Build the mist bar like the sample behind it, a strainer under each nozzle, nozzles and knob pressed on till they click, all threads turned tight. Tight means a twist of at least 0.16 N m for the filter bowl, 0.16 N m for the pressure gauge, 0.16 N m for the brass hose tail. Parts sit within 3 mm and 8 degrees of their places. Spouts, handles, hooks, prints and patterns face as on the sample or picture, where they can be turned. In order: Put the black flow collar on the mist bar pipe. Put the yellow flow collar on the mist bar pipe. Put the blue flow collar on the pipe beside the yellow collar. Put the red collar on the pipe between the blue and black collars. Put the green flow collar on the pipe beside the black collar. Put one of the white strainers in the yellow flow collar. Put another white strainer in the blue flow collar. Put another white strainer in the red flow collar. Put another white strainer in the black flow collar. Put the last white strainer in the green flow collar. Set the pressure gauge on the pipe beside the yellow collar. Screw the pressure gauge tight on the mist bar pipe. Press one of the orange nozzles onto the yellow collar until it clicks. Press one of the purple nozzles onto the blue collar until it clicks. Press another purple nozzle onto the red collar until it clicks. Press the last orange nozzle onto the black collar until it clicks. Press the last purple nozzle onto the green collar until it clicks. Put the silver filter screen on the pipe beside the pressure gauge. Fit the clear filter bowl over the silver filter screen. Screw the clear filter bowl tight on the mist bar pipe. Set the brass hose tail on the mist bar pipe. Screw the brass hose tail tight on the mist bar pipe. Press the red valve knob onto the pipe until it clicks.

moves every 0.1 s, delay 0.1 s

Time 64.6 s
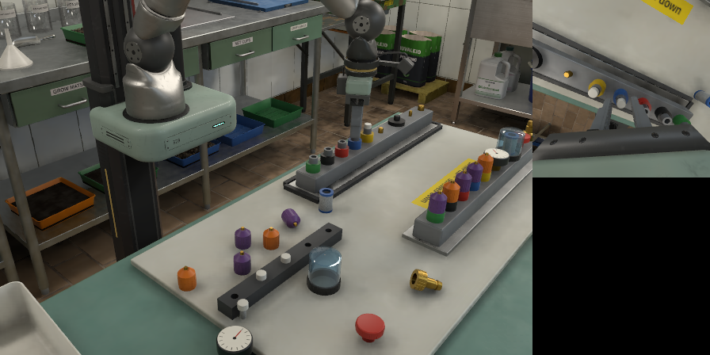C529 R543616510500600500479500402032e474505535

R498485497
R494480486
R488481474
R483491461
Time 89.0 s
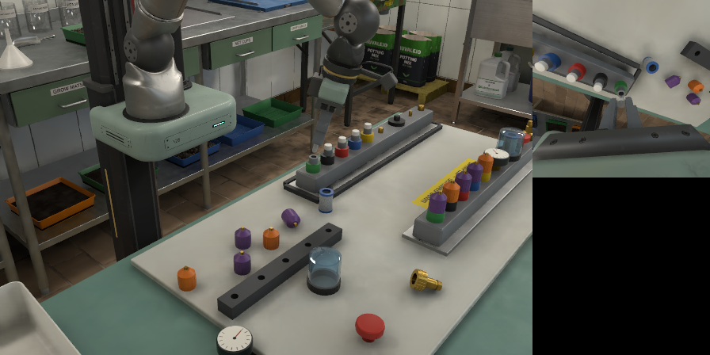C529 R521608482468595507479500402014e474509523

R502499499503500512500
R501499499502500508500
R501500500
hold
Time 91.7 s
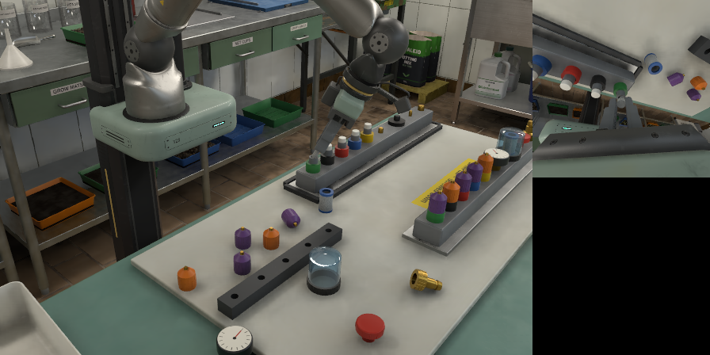C529 R522611482464593507479499402014e477512522

R498497501497500484500
R497497502496500484500
R496497502496500484500
R497497501497500485500
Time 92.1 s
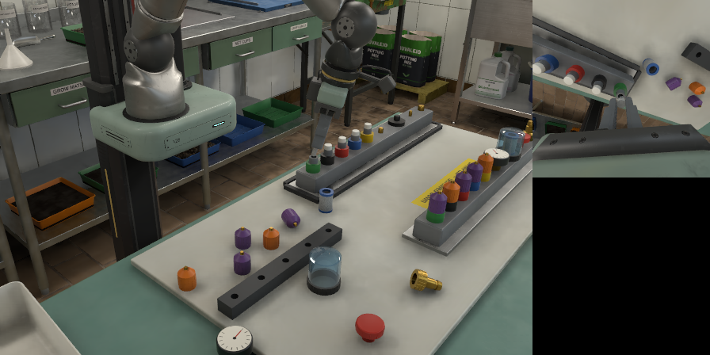C529 R520609483488599502479499402014e465503526

R497497500497500487500
R499498500498500492500
R500499501
hold
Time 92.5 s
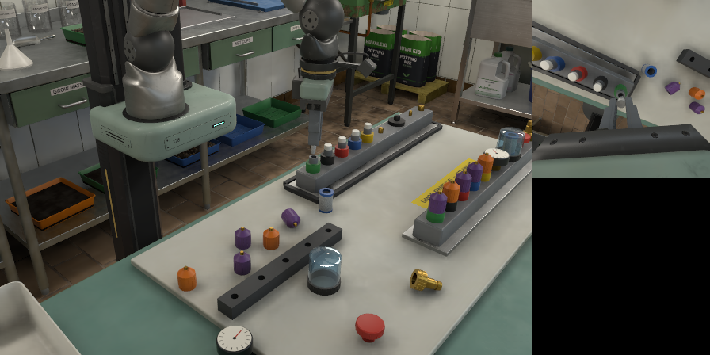C529 R520608483501600499479499402014e459499529

hold
hold
R499501500500500498500
R499501501500500495500
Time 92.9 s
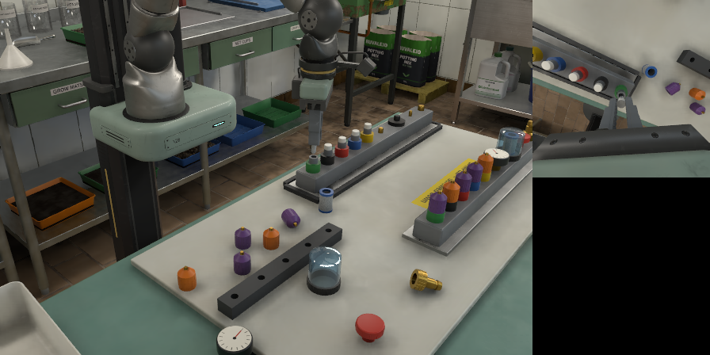C529 R519609483503600500479500402014e459499529

R499502501
R500503500
R501505500
R500505500
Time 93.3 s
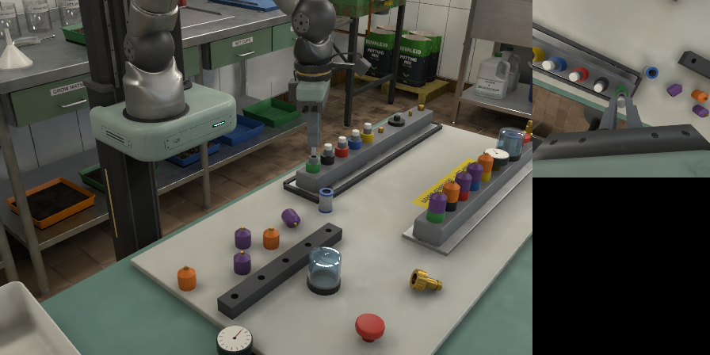C529 R519610483505600500479501402014e458499529

R500505500
R500505500
R500506500
R500506500
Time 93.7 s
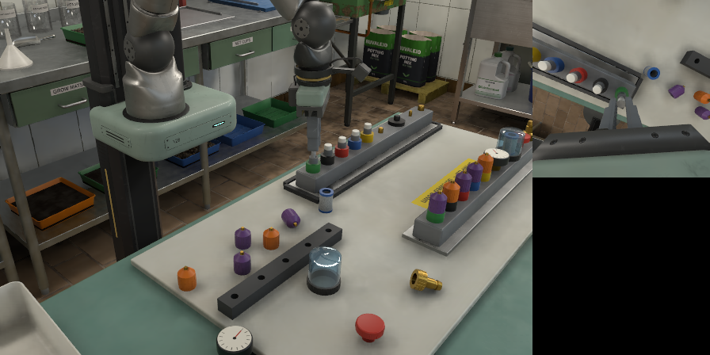C529 R519613483505600499479500402014e459500528

R500506500
R500505500
R500505500
R500504500
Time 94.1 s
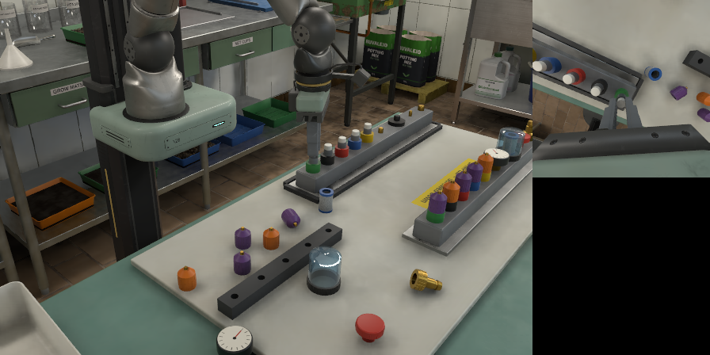C529 R519615483505600500479501402014e460500527

hold
hold
R499500500500500500540
R500500500500500500540
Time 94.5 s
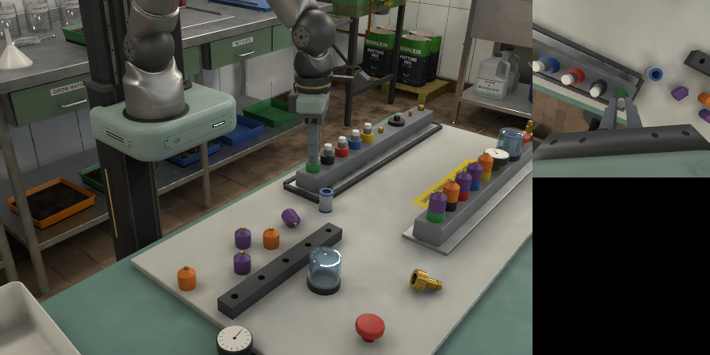C529 R519615483505600500479501402028e460501527

R500500500500500500536
hold
hold
R500496500
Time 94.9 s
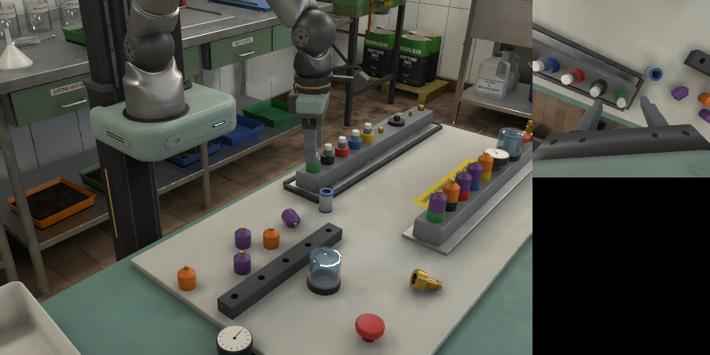C529 R519615483505600500479501402064e460501527

R500489500
R497483492499499500500
R493479480499496501500
R490484467497491502500
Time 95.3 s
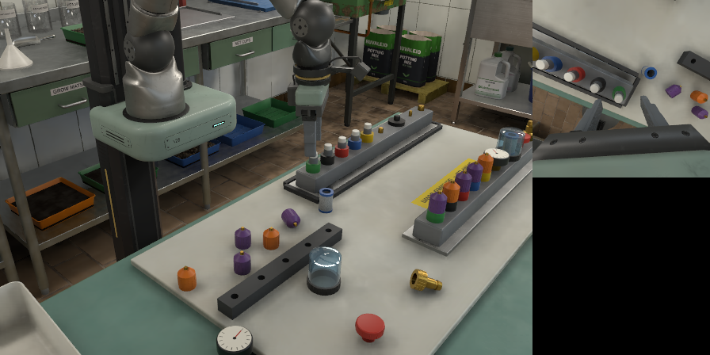C529 R518608479504600499482499402064e458499528

R487495459496486503500
R486503456495484504500
R485507455494483504500
R486508456495483505500
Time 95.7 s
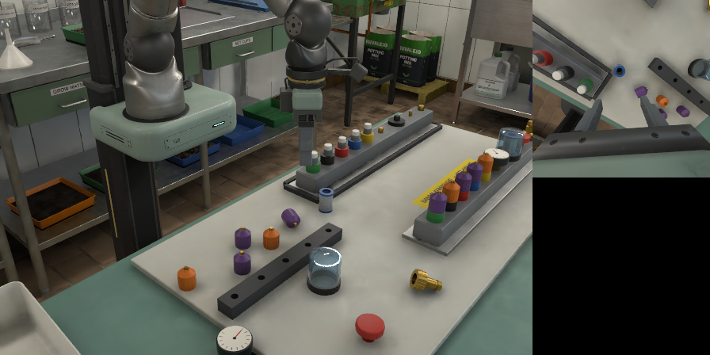C529 R512608460500600492506492400064e458503520

R486508456495483506500
R486508457495483506500
R485507457495483505500
R485508456496483506500
